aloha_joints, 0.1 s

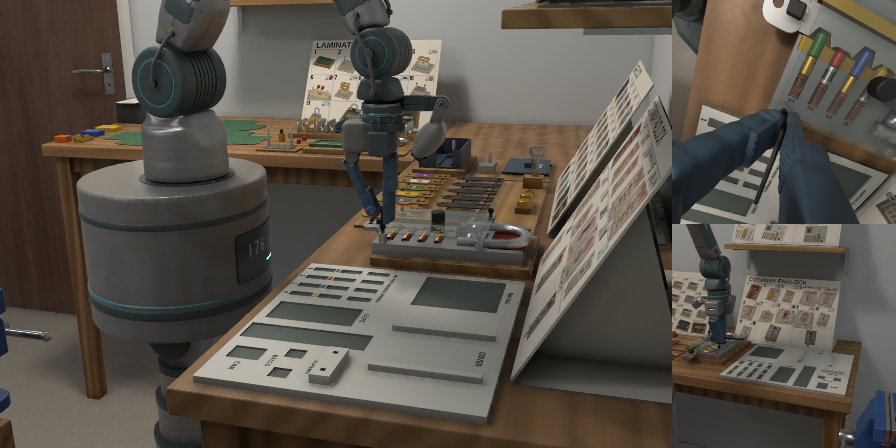R joints 12 22 130 -4 27 75, 426 -90 82, 1 -4 -100, 99 13 1, 4. Torso joints 213. Base. Camera 748 -1232 423, -32 90 -29, 95 32 -3
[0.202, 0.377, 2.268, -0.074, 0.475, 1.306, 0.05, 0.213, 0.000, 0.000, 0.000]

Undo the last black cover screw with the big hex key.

[0.205, 0.377, 2.273, -0.044, 0.457, 0.762, 0.00, 0.213, 0.000, 0.000, 0.000]
